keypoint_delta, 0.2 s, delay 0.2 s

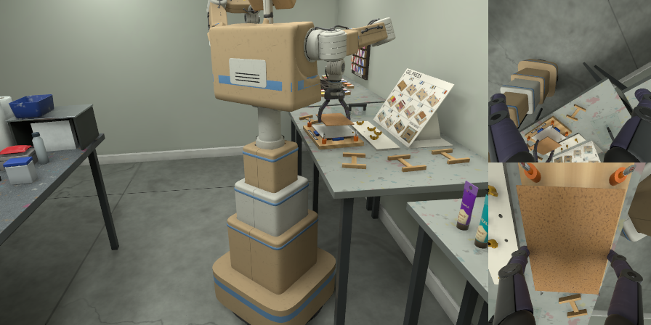R 388 497 1600, 0 100 1, -100 0 -8, 121, tips 0 -72 147, 0 65 146. L 36 283 2048, 0 100 0, 54 0 84, 126, tips 0 101 127, 0 -103 129. Base. Camera 1412, -2 40 92, 100 6 0

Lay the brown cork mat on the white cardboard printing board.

R489531497482500518511500520t500522505i500465502 L501499499501500500500500500t500501499i500500500 B500500500
